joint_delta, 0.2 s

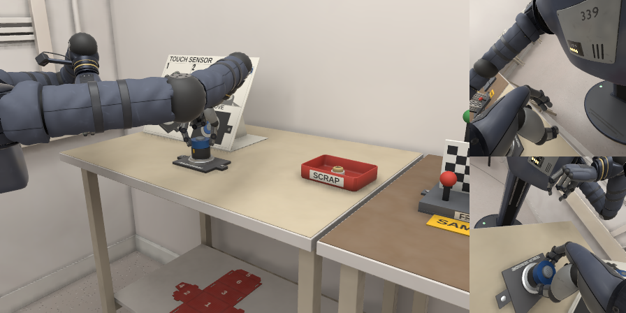R joints 90 18 -83 56 124 -101 -95, 557 -75 916, -1 0 -100, -75 66 1, 42, tips 15 18 124, 24 75 126, 6 74 125, -10 40 59, -21 39 54. L joints 80 38 -59 132 107 -77 -9, 295 32 975, 0 -1 -100, 25 97 -1, 39, tips 15 -20 125, 24 -74 126, 6 -74 125, -10 -40 66, -21 -39 60. Torso joints 577. Base. Camera 30 -1017 1209, 53 79 -30, 82 -57 -3

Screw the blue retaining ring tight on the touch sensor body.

R502555492577510600629485t503528493i498484497m500486496r500501498l500501499 L501499500500500500501499t500500500i500500500m500499501r500500500l499500500 B500500500
